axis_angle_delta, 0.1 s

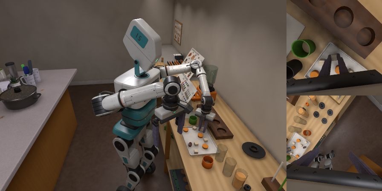R 430 -360 361, 0 0 -100, -42 -91 0, 128. L 483 165 19, 0 0 -100, 99 -13 0, 24. Base. Camera 651 -913 932, -46 73 -51, 85 52 -2

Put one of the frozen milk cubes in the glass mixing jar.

left position: 0.0 0.3 1.7; rotation: -0.20 -0.50 0.84 0.1; gripper: 2.1
base: 0.0 0.0 0.0
